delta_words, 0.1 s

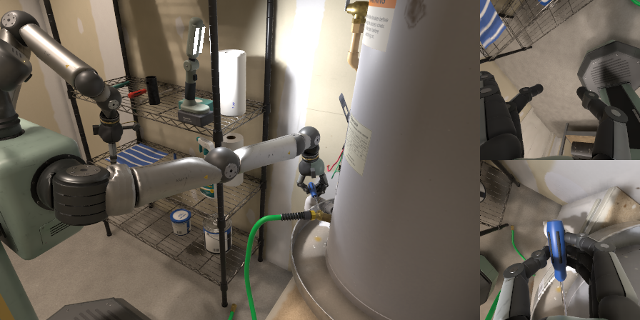R 279 670 988, 20 98 9, 98 -19 -7, 19, tips 0 -21 145, 23 14 145, 0 16 146, -23 14 145. L -457 515 980, -22 95 21, 37 28 -89, 55, tips 0 37 145, 23 -101 131, 0 -35 146, -23 -101 131. Camera 1355, 0 48 88, 100 0 0

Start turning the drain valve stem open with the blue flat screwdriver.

R left 1 down 1 near 7 tipnear 1 tipleft 1 close 15t500530485i500487495m500485494r500489495 L up 1 near 1 tipaway 0 open 1t500500500i500498498m500500500r500497498
